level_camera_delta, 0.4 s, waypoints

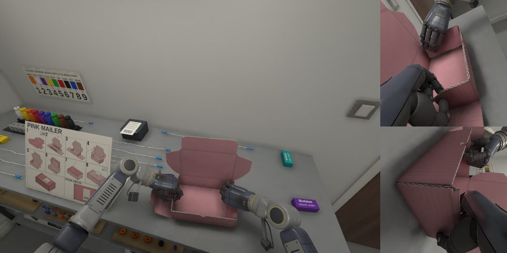R 171 643 378, 11 69 72, -99 0 16, 17, tips 12 33 122, 21 67 124, 4 63 124, -12 65 122, -27 67 109. L -63 650 356, 23 96 -13, -96 21 -16, 0, tips 17 -38 105, 19 -51 109, 6 -45 63, -10 -43 56, -22 -42 50. Base. Head 7 38. Camera 1535, 0 61 79, 100 0 0

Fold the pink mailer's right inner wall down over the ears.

R502510500502500495483t507523491i499484496m501493498r500497500l500497500 L500506499500500501500t506480492i507523473m500500500r500501500l500500500 B501500500
